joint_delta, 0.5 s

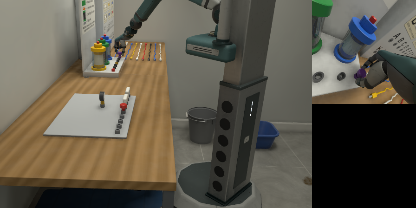R joints -6 60 78 2 0, 756 93 64, 5 0 -100, 99 11 5, 18, tips 15 24 124, 18 69 125, 7 44 65. Torso joints 727. Base. Camera -827 1379 518, 65 -67 -37, -71 -70 3

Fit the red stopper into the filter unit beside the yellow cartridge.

R504463525517499503t501498500i498503501m499499509 B500500500
